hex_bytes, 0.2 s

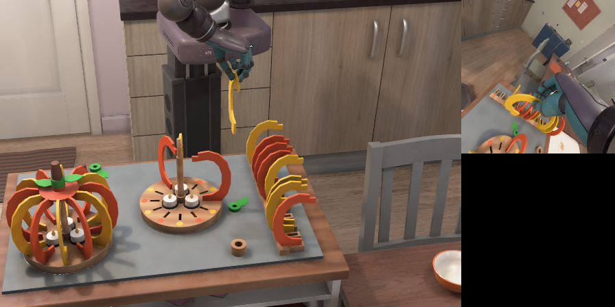R 15 748 1453, 11 99 2, 96 -11 25, 1, tips 15 41 124, 21 58 125, 3 57 127, -10 40 66, -22 39 59. Base. Camera 1076, 1 56 83, 100 -1 0

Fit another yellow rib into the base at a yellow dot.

7BA77B8557F27C09E1FFF800800800800800800800800800800800800800800800800800800
